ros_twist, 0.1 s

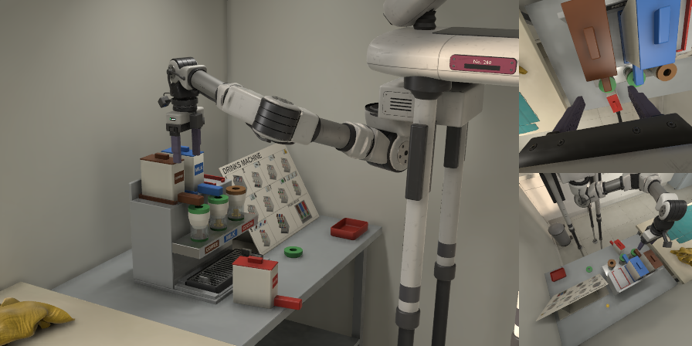R 736 180 383, -1 -1 -100, 0 -100 1, 78. Base. Camera -350 1713 878, 47 -84 -28, -87 -49 0

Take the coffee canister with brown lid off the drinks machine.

twist: {linear: {x: 0.183, y: -0.002, z: 0.022}, angular: {x: 0.00, y: 0.00, z: 0.00}}
gripper: {position: 0.078}
cmd_vel: {linear: {x: 0.000, y: 0.000}, angular: {z: 0.00}}
